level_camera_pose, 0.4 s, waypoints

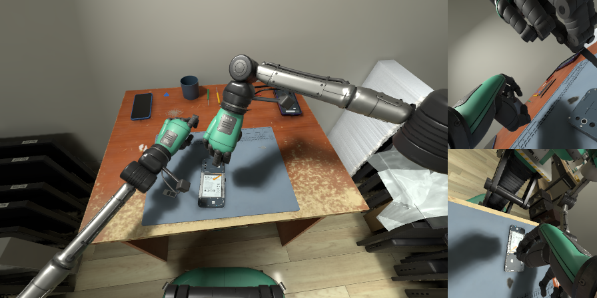R 5 411 281, -7 99 10, -39 6 -92, 0, tips 13 38 124, 21 48 122, 4 54 123, -9 33 67, -19 34 62. L -95 434 401, 26 63 73, -38 76 -52, 10, tips 17 -29 107, 18 -65 108, 6 -43 74, -10 -40 66, -21 -40 60. Base. Head 0 44. Camera 1259, 0 80 60, 100 0 0
R501603320493599510461506408000t500500500i500500500m500500500r500500500l500500500 L476609350526563573462576448010t500500500i500500500m500500500r500500500l500500500 B500500500 E500500

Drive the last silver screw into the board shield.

Rt498508497i500499500m501495497l501500500 Li500501500r500500499
